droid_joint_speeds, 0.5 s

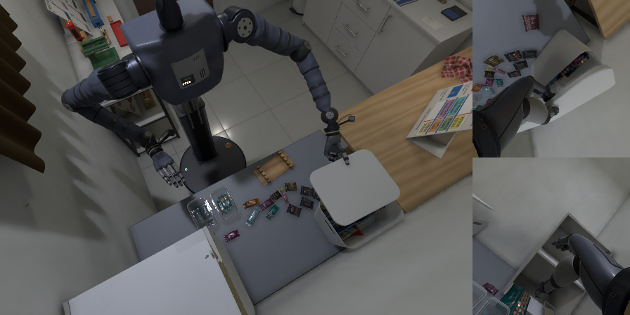R joints -53 38 -12 131 -108 -33 122, 326 -234 336, 78 4 -62, 61 13 78, 96, tips 15 -12 123, 21 106 124, 4 106 125, -13 107 122, -28 104 102. L joints 21 54 -42 74 -56 12 -65, 643 398 295, 93 -31 18, -15 11 98, 1, tips 17 -37 124, 24 -53 124, 7 -53 123, -10 -43 56, -22 -41 51. Torso joints 925. Base. Camera 744 -188 1274, -36 20 -91, 54 84 -3

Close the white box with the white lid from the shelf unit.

[0.00, 0.00, 0.00, 0.00, 0.00, 0.00, 0.00, 0.00, 0.000, 0.000, 0.000, 0.000, 0.000, 0.000, 0.000, 0.000, 0.000, 0.000, 0.000, 0.000, 0.000, 0.000, 0.000, -0.08, -0.11, 0.21, -0.14, 0.06, 0.16, -0.23, 1.00, 0.003, 0.000, -0.001, 0.000, 0.000, 0.000, -0.001, 0.002, -0.003, 0.000, 0.000, 0.000, 0.000, 0.000, 0.000, 0.000, 0.000, 0.000, 0.000]
